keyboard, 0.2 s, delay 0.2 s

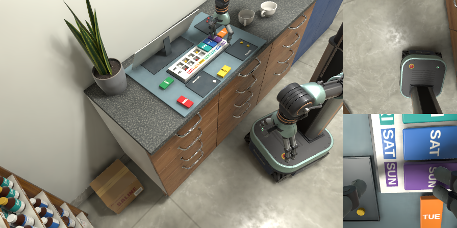R 152 842 1042, 2 100 -2, -71 3 70, 77, tips 0 -47 146, 12 46 147, -12 46 147. L 266 793 402, 0 100 0, -42 0 91, 126, tips 0 75 145, 12 -74 147, -12 -74 147. Base. Camera 918, -11 82 56, 99 13 0

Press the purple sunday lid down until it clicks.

R> d1 f12 x1 L> d1
